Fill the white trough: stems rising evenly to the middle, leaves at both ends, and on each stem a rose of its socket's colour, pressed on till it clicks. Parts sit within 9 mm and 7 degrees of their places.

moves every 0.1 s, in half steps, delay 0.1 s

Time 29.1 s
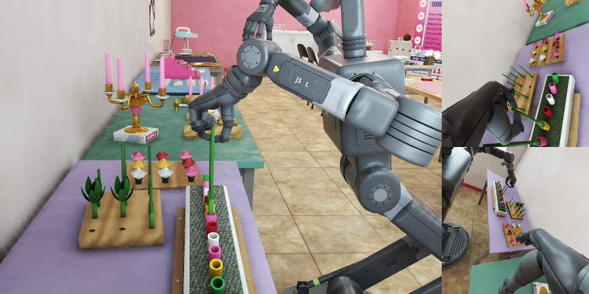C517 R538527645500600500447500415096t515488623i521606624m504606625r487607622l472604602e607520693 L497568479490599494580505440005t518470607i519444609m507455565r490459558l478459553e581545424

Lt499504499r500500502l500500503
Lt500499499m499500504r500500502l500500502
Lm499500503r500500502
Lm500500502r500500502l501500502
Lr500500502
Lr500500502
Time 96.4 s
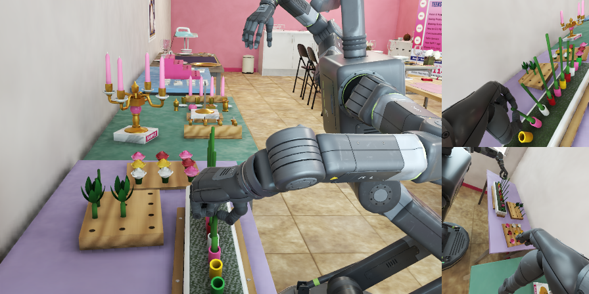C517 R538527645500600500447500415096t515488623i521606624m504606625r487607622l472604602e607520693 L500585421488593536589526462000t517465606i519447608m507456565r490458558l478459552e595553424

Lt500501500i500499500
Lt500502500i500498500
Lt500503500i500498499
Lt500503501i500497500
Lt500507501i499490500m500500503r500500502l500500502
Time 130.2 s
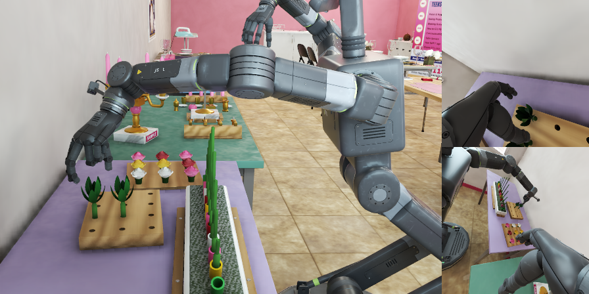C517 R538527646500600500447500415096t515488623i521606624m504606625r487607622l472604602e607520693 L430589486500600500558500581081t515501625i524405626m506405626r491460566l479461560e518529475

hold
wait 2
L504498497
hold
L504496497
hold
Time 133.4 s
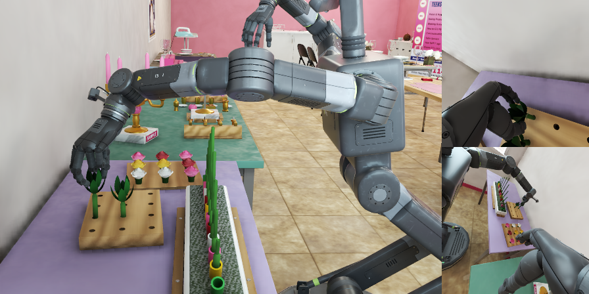C517 R538527646500600500447500415096t515488623i521606624m504606625r487607622l472604602e607520693 L431591486500600500558500582039t515483624i524429625m506430625r490459560l479460554e518530475

L516404530489516494500
L530416550487520492500
L542432566485524490500e511450522
L552454579483528490500
L559470586481528489500
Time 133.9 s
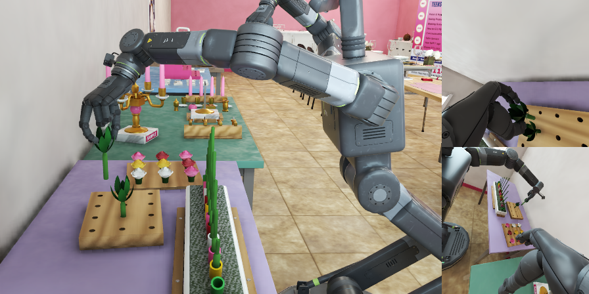C517 R538527646500600500447500415096t515488623i521606624m504606625r487607622l472604602e607520693 L436569496505599489570504571038t515483624i524429625m506430625r490458559l478459553e520518478

L564488583481528489500
L566496581481530489500e505474525
L571502578481530488500t499494499i500503499m500505499e507472527
L573504574481530488500e506474529
L578508571481530489500
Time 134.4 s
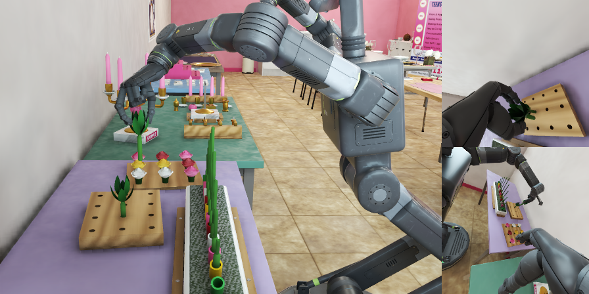C517 R538527646500600500447500415096t515488623i521606624m504606625r487607622l472604602e607520693 L453565518509595469587507548037t515482624i524430625m506430625r490458559l478459553e522509484

L582510571481530489500
L584512567483528488500
L591514564483528488500e503482543
L592516556485524490500e505482543
L591518548487520492500t501494500e502488545
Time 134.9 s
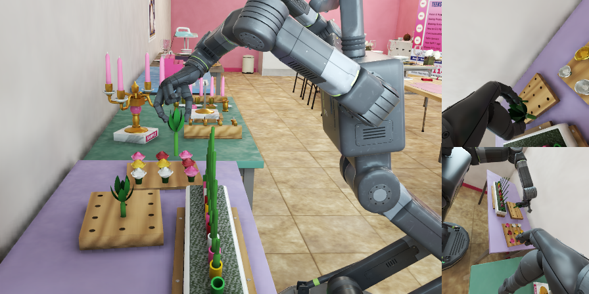C517 R538527646500600500447500415096t515488623i521606624m504606625r487607622l472604602e607520693 L475568536507587451598504521037t515482624i524431625m507431625r490458559l478459553e523504493

L577522532491516493500e500496532
L560524516493512495500e499498522
L539530495496506498500e497504508
L520534482498504498500
L507534477
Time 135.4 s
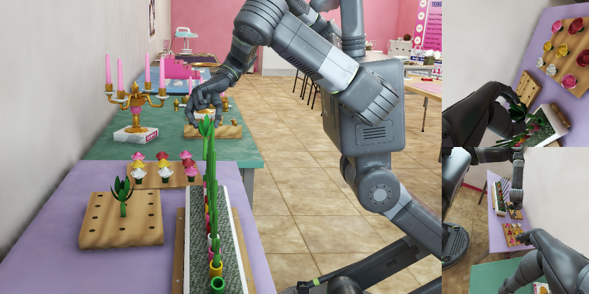C517 R538527646500600500447500415096t515488623i521606624m504606625r487607622l472604602e607520693 L493575543503582443600501507036t515482624i524431625m507431625r490458559l478459553e523503500

L503528478
L502516486
hold
L500498498
hold
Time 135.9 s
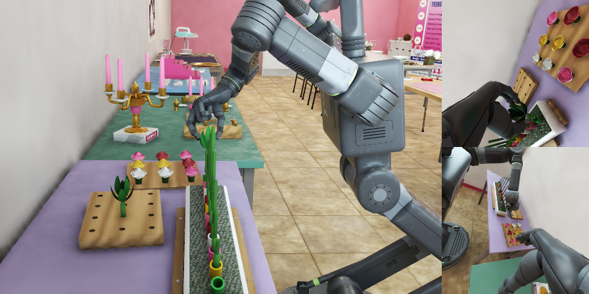C517 R538527646500600500447500415096t515488623i521606624m504606625r487607622l472604602e607520693 L494581540504582443600500507036t515482624i524431625m507431625r490458559l478459553e522505497

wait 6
L502498496
L503500492
L503500492
L503500492
L501500494
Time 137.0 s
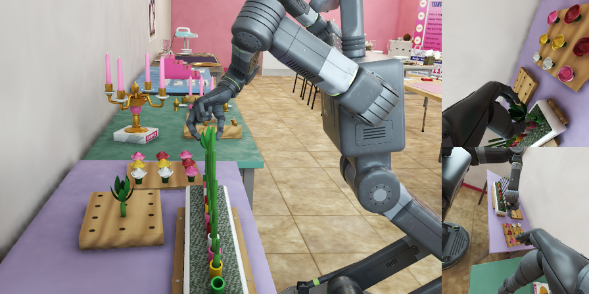C517 R538527646500600500447500415096t515488623i521606624m504606625r487607622l472604602e607520693 L494581539504582443600500507036t515482624i524431625m507431625r490458559l478459553e522505497

L501502494
hold
L502504496
L501504494
L501504494
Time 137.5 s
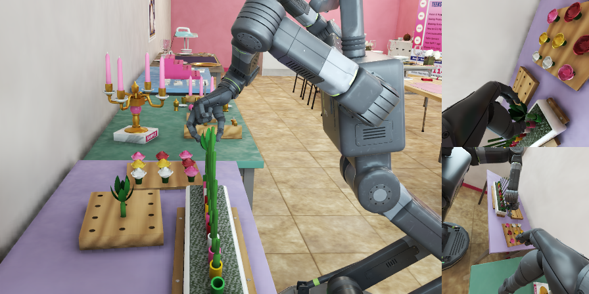C517 R538527646500600500447500415096t515488623i521606624m504606625r487607622l472604602e607520693 L494582538504582443600500507036t515482624i524431625m507431625r490458559l478459553e522506496

L501504494
L501506492
L501508492500498500500
L499510492498498498500
L499510494497498496500
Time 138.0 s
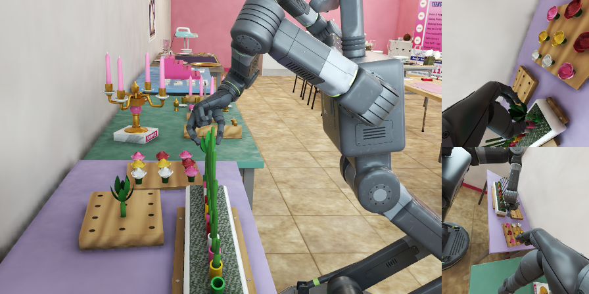C517 R538527646500600500447500415096t515488623i521606624m504606625r487607622l472604602e607520693 L494584536504582443600500507036t515482624i524431625m507431625r490458559l478459553e521507495

L499508494
L497508494498498498500
L497508494498498498500
L499508494
L501508492
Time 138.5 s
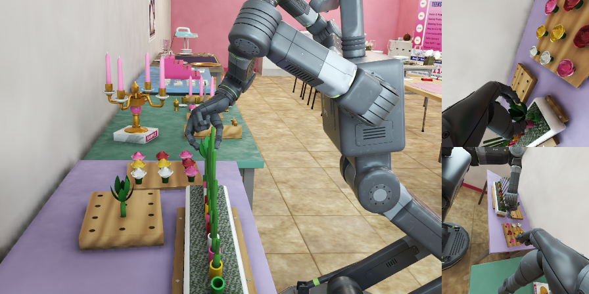C517 R538527646500600500447500415096t515488623i521606624m504606625r487607622l472604602e607520693 L493587535508580441600497509036t515482624i524431625m507431625r490458559l478459553e520509496

L503508492
L503508492
L501504494
L501500496
hold
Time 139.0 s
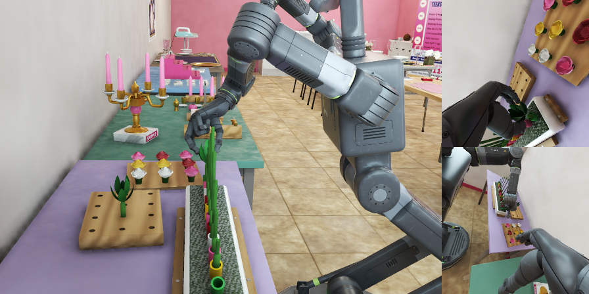C517 R538527646500600500447500415096t515488623i521606624m504606625r487607622l472604602e607520693 L493589534508580441600497509036t515482624i524431625m507431625r490458559l478459553e520510495

hold
Lt499496499i500501500m500503499
Lt500499500i500501500m500501500
Lt500501500i500499500m500499500
Lt500501500i500498500m500498500
Lt500502500i500497500m500498500
Lt500503500i500497500m500497500
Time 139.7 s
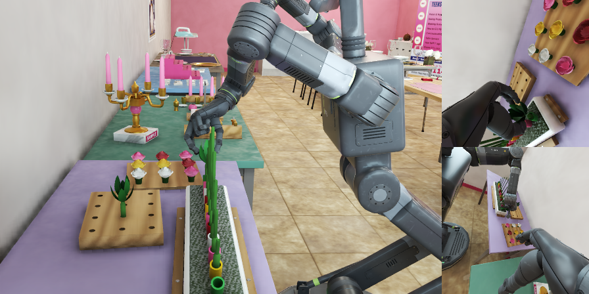C517 R538527646500600500447500415096t515488623i521606624m504606625r487607622l472604602e607520693 L493589534508580441600497509040t515484624i524429625m507429626r490458559l478459553e520510495

Lt500506500i500493500m500491500r500500502l500500501
Lt500510500i500487501m500486500r500502503
Lt500514500i500483501m500483500r500502503l500500502
Lt500513500i500485500m500485500r500501503
Lt500507500l500500502
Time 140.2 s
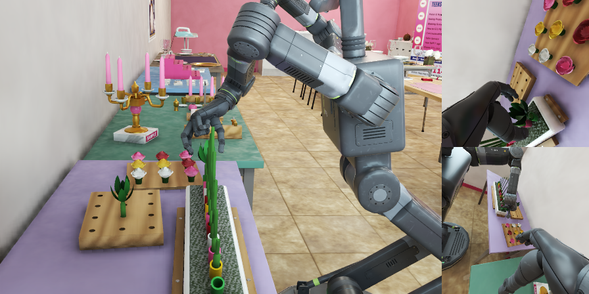C517 R538527646500600500447500415096t515488623i521606624m504606625r487607622l472604602e607520693 L493589534508580441600497509071t515497625i524412626m507411626r490460562l478459555e520510495

Lt500502500i500496500r500500502
Li500498500r500500502l500500502
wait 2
Ll500501501
L502492502l501502502
L501480510
L500468518e508482517
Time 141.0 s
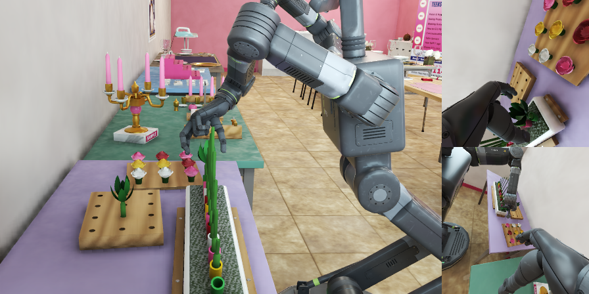C517 R538527646500600500447500415096t515488623i521606624m504606625r487607622l472604602e607520693 L493588534508580441600497509082t515502625i524405626m507405626r490460566l478461559e520510495

L497460520502498500500e510480517
L490456513504494502500e511480507
L477456493506490503500
L463458473509486505500
L452460451513480508500
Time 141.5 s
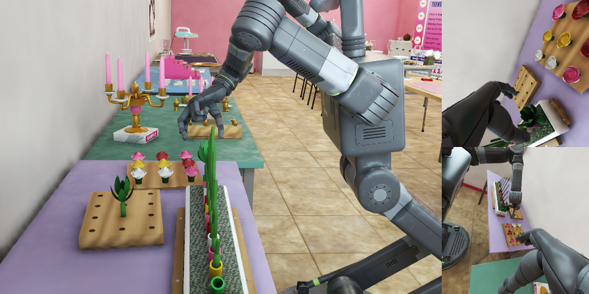C517 R538527646500600500447500415096t515488623i521606624m504606625r487607622l472604602e607520693 L491579537509582443599498513082t515502625i524405626m507405626r490460566l479461560e522505496

L445468440517476510500
L444476436519474512500
L448484437519472512500
L451490439517472512500e509508459
L453494440517472512500e509508463
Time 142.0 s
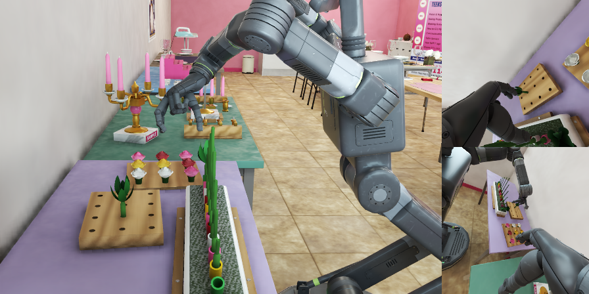C517 R538527646500600500447500415096t515488623i521606624m504606625r487607622l472604602e607520693 L477571523512590459594503535082t515502625i524405626m507405626r490460566l479461560e525506482

L455498442519474512500e507514463
L455504442519474512500e505520462
L455508440517472512500e504520468
L455508440519472512500
L455514440519472512500
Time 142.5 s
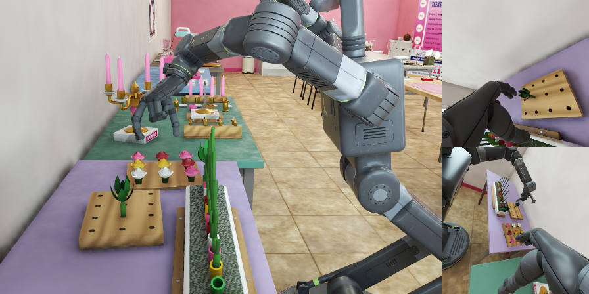C517 R538527646500600500447500415096t515488623i521606624m504606625r487607622l472604602e607520693 L464572508510597477581505558082t515502625i524405626m507405626r490460566l479461560e527510472

L454520438519474512500
L452530435517474512500
L454538436517476510500
L463544447513480510500e494530487
L475544462509484507500e493526493
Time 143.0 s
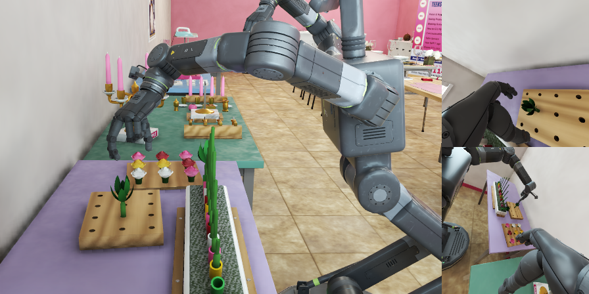C517 R538527646500600500447500415096t515488623i521606624m504606625r487607622l472604602e607520693 L450581491503600497563501578082t515502625i524405626m507405626r490460566l479461560e526520464

L488538480505492505500e495520495
L497530492e494516497
L500514498e498506500
hold
hold
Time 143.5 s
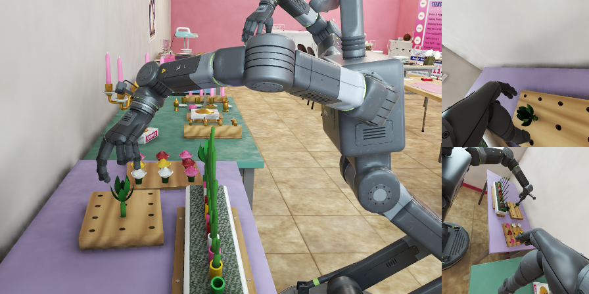C517 R538527646500600500447500415096t515488623i521606624m504606625r487607622l472604602e607520693 L447589488500600500558500581082t515502625i524405626m507405626r490460566l479461560e525524464

L502498500500498500500
hold
hold
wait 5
L502510498t500498500i500503500m500503500
L502522498t500492500i500508500m500508500
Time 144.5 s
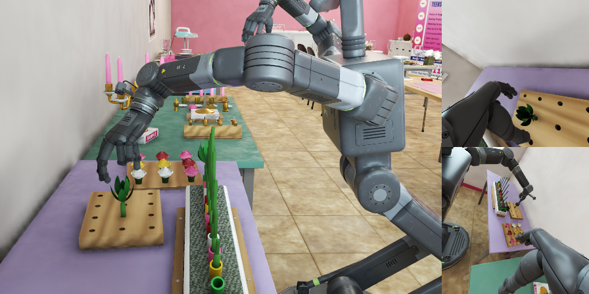C517 R538527646500600500447500415096t515488623i521606624m504606625r487607622l472604602e607520693 L447589488500600500558500582082t515502625i524405626m507405626r490460566l479461560e525524464

L502532498t500489500i500512500m500511500
L502534500502502502500t500489500i500511500m500512500
L502530500t500490500i500511500m500512500
L502518498t500490500i500512500m500513500
L504510499t500491500i500512500m500513500
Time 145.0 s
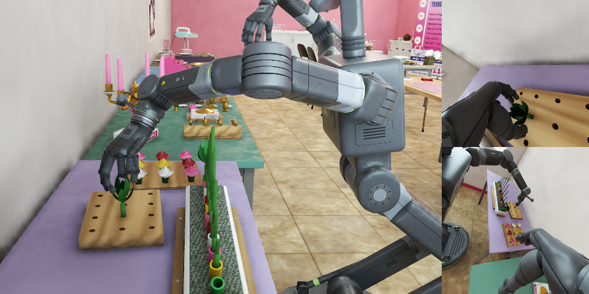C517 R538527646500600500447500415096t515488623i521606624m504606625r487607622l472604602e607520693 L447597488500600500558500581053t515488625i524420626m507420626r490460566l479461560e524527463

Lt500491500i500511500m500506500
Lt500500499i500501500m500502499
Lt500495499i499501499m499503498r500499499l500499499
Lt501494499r500500497l501500497
Lt501492499i499503499m500504499l501500497
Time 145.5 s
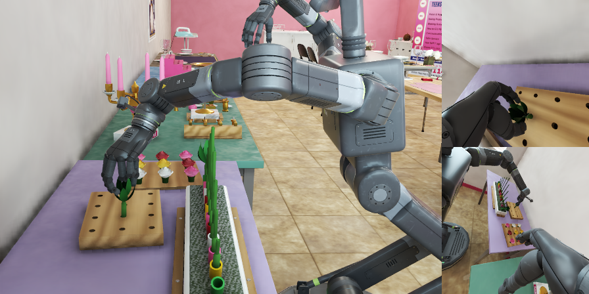C517 R538527646500600500447500415096t515488623i521606624m504606625r487607622l472604602e607520693 L447598488500600500558500581040t515484624i524429626m507429625r490460565l479461559e524528463

Lr500500497
L500494498r500500497l500500498
L500480498
L502462498
L502442498t500494500i500503500r500499499l500499499e508470499
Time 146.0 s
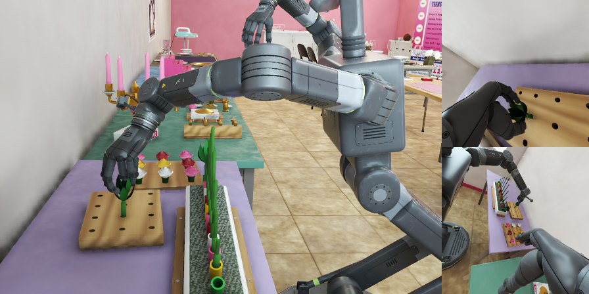C517 R538527646500600500447500415096t515488623i521606624m504606625r487607622l472604602e607520693 L447597488500600500558500581038t515483624i523430625m507430625r490460561l479461555e524528463

L505432495502500500500e514464498
L513434477504500501500
L524442457506500499500t499494499r499499499l500499499
L533452432510500499500
L541464417512500502500
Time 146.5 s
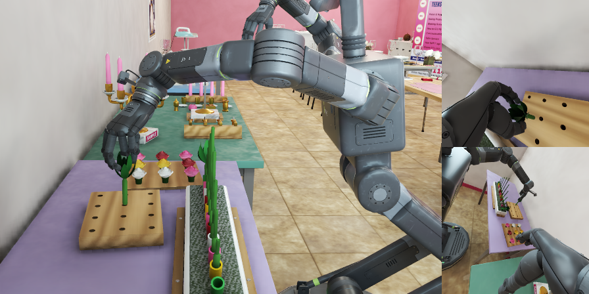C517 R538527646500600500447500415096t515488623i521606624m504606625r487607622l472604602e607520693 L449581484500600503558498581037t515482625i524430626m507430625r490459560l479460554e530521459

L549474405514500502500
L551480402514500500500e580516426
L551486400516500500500e579522434
L551490404516500500500e578532440
L551492402516500500500e580536446
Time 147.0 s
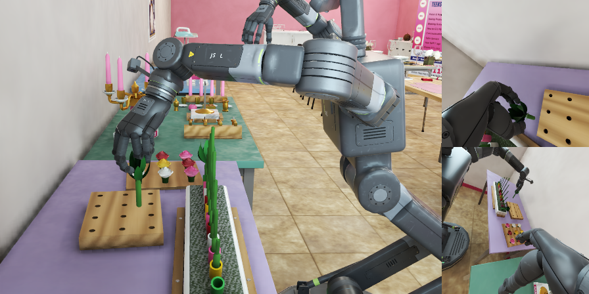C517 R538527645500600500447500415096t515488623i521606624m504606625r487607622l472604602e607520693 L461575460499599516559488580037t514482624i524430626m507430625r490459559l478459554e549524439

L549492401516500502500
L551496400518500500500
L549496403518500500500
L549496403516500500500
L551496402516500502500
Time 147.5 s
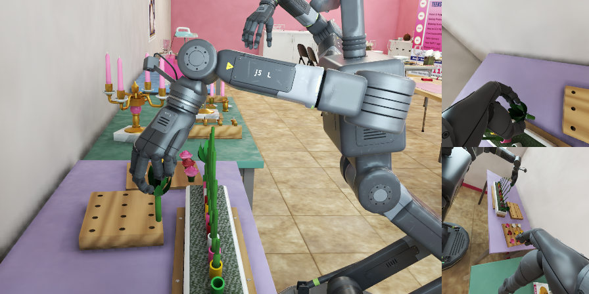C517 R538527645500600500447500415096t515488623i521606624m504606625r487607622l472604602e607520693 L476573432498594533559474577037t514482624i524430626m507430625r490459559l478459554e571537427

L551496404518500502500
L549496403518500500500
L549498405516500500500
L551498404514500500500
L551498406512500502500t501495499
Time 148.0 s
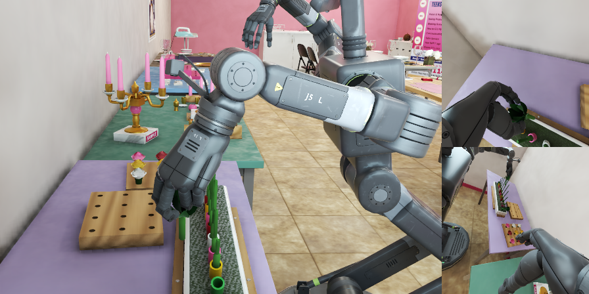C517 R538527645500600500447500415096t515488623i521606624m504606625r487607622l472604602e607520693 L489572409497588547559464572037t514482624i524430626m507430625r490459559l478459554e578542425

L550498410510500501500
L547500419510500501500
L539502432508500499500e475478509
L531506450504500499500e477480507
L522510469502500500500
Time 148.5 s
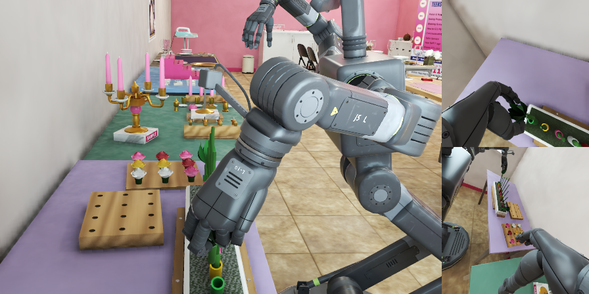C517 R538526645500600500447500415096t515488623i521606624m504606625r487607622l472604602e607520693 L502573386496583556560457568037t515482624i524430626m507430625r490459559l478459554e576540425

L513522492
L502528512
L499530520
L499524520
L500514514
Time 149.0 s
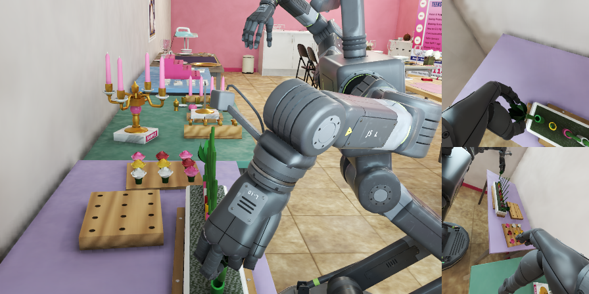C517 R538527645500600500447500415096t515488623i521606624m504606625r487607622l472604602e607520693 L505579384496582557560456567037t515482624i524430626m507430625r490459559l478459554e578542425

hold
hold
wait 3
L498496504
L497496506
hold
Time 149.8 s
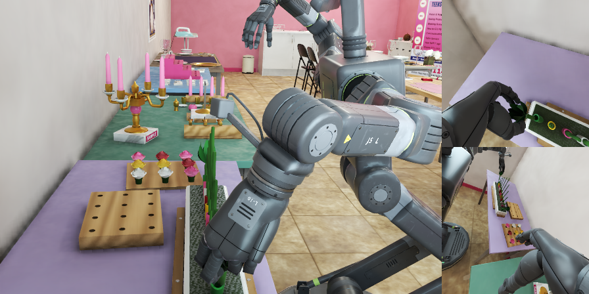C517 R538527645500600500447500415096t515488623i521606624m504606625r487607622l472604602e607520693 L504581386496582557560456567037t515482624i524430626m507430625r490459559l478459554e580544424

hold
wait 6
L498498502
hold
L496498503
L496498503
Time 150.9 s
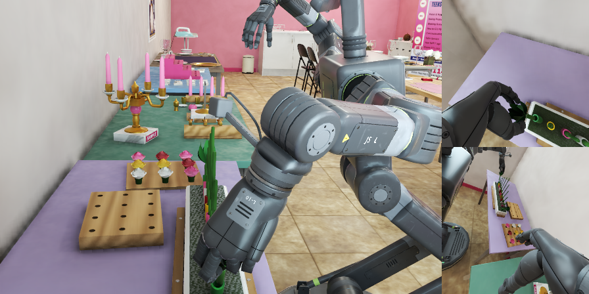C517 R538527645500600500447500415096t515488623i521606624m504606625r487607622l472604602e607520693 L504581386496582557560456567037t515482624i524430626m507430625r490459559l478459554e580544424

L496500503
L498502504
L499502504
L499502504
L499502506
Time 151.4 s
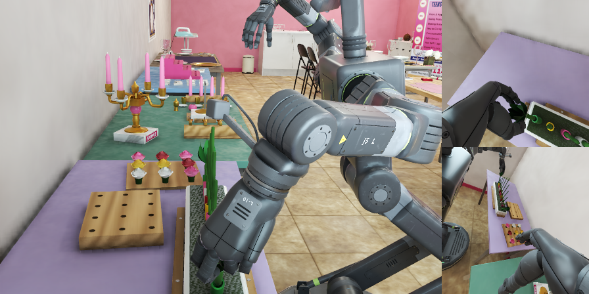C517 R538527645500600500447500415096t515488623i521606624m504606625r487607622l472604602e607520693 L503582387496582557560456567037t515482624i524430626m507430625r490459559l478459554e580544424

L499502506
L499504506
L499506506
L499506508
L499506508502500500500
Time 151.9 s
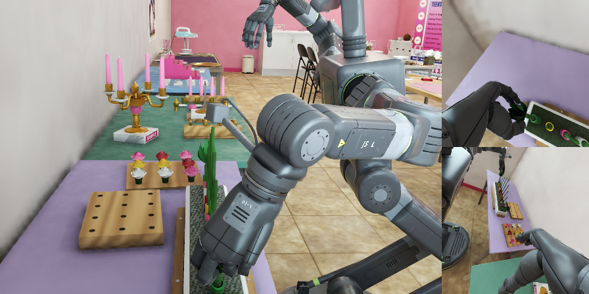C517 R538527645500600500447500415096t515488623i521606624m504606625r487607622l472604602e607520693 L503584388496582557560456567037t515482624i524430626m507430625r490459559l478459554e581545424

L499508508
L499508506
L499508506500502498500
L499506508
L499506508502500500500
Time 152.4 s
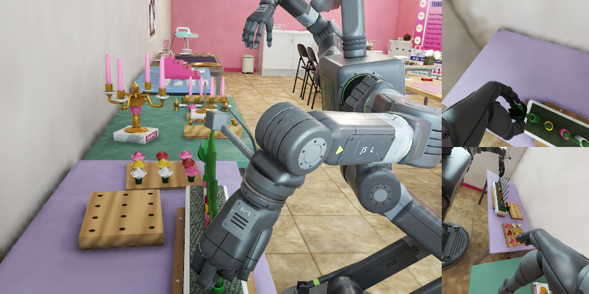C517 R538527645500600500447500415096t515488623i521606624m504606625r487607622l472604602e607520693 L503586389497581558560455566037t515482624i524430626m507430625r490459559l478459554e582546424

L499508508
L499508508500500500500
L499506508
L499504506
L499502504
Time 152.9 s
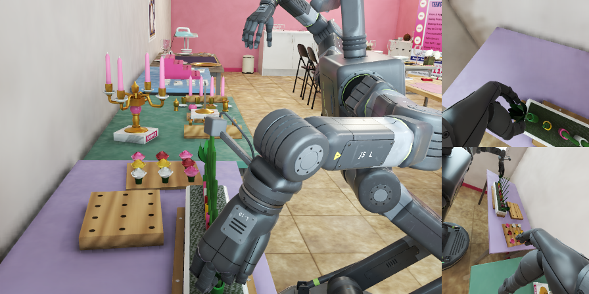C517 R538527645500600500447500415096t515488623i521606624m504606625r487607622l472604602e607520693 L503588391496581559560455566037t515482624i524430626m507430625r490459559l478459554e583547424

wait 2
Lt500496500
Lt500498500i500501500m500501500
Lt500501500i500499500m500499500
hold
Lt500502500i500498500m500498500
Lt500502500i500497500m500497500
Lt500504500i500495500m500495500
Lt500509500i500488500m500489500r500500502l500501502
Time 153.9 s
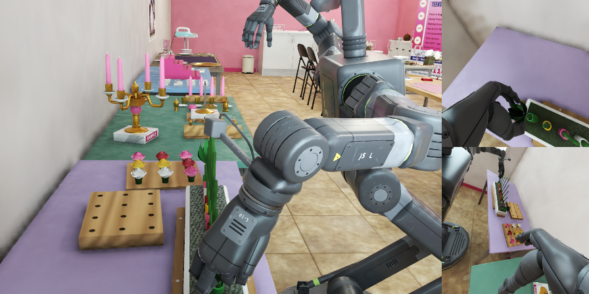C517 R538527645500600500447500415096t515488623i521606624m504606625r487607622l472604602e607520693 L503589391496581559560455566042t515484624i524428626m507427625r490459559l478459554e583547424

Lt500513500i500484500m500485500r500502503l500501504
Lt500512500i500486500m500486500r501502503
Lt500506500r500501503l501501503
Lr500500502l501501502
Lr500500502
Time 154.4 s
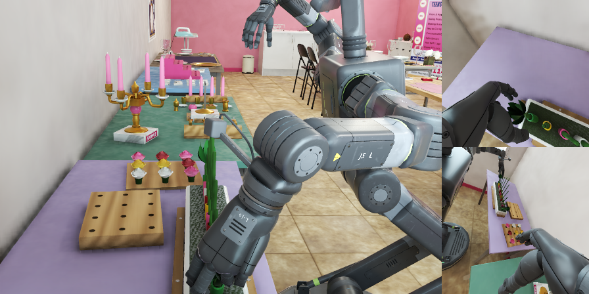C517 R538527645500600500447500415096t515488623i521606624m504606625r487607622l472604602e607520693 L503589391496581559560455566074t515499624i524409626m507409626r490461563l478460558e583547424

Lr500499501l500500501
Lr500499501
Lr500499501
L500496500
L501482492
L500466482
L499458480
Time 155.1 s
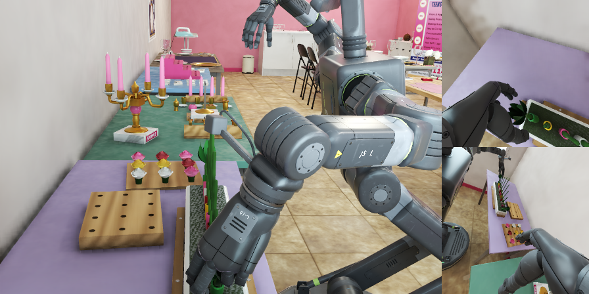C517 R538527645500600500447500415096t515488623i521606624m504606625r487607622l472604602e607520693 L503587390496581559560455566075t514499624i524409626m507408626r490460566l478461560e583546424

L494454483498502500500
L485458504498506502500
L476466533498508502500
L464474562496510503500
L457480583495512505500
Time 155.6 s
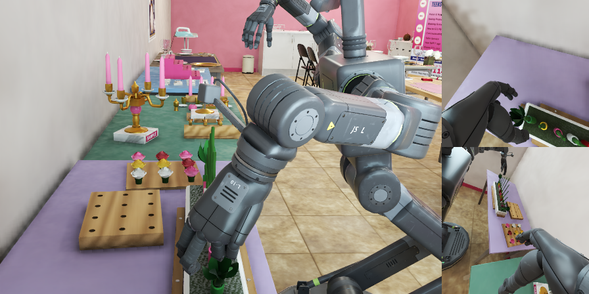C517 R538527645500600500447500415096t515488623i521606624m504606625r487607622l472604602e607520693 L499577391498582557563457564075t514499624i524409626m507408626r490460566l478461560e577542425

L455488597495514505500
L454494605495516505500
L456498607495518505500
L456500607493520507500
Re498500500 L456502609493522509500e490486503
